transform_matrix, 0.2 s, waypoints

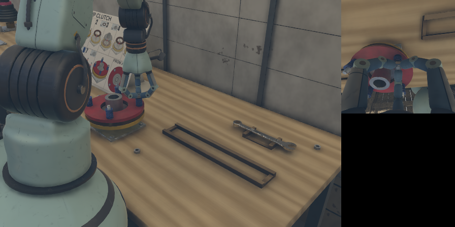R 341 218 108, -1 0 -100, -60 -80 1, 12, tips 0 -14 132, 12 7 132, -11 7 131. Base. Camera -217 -504 544, 61 63 -48, 72 -70 0
matrix: 0.801 -0.599 -0.009 0.341 -0.599 -0.801 -0.003 0.218 -0.005 0.008 -1.000 0.108; gripper: 0.012; thumb: 0.000 -0.014 0.132; index: 0.012 0.007 0.132; middle: -0.011 0.007 0.131
base: 0.000 0.000 0.000

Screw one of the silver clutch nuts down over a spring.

matrix: 0.774 -0.633 -0.008 0.340 -0.633 -0.774 -0.005 0.218 -0.003 0.008 -1.000 0.108; gripper: 0.015; thumb: 0.000 -0.016 0.132; index: 0.014 0.008 0.132; middle: -0.013 0.008 0.131
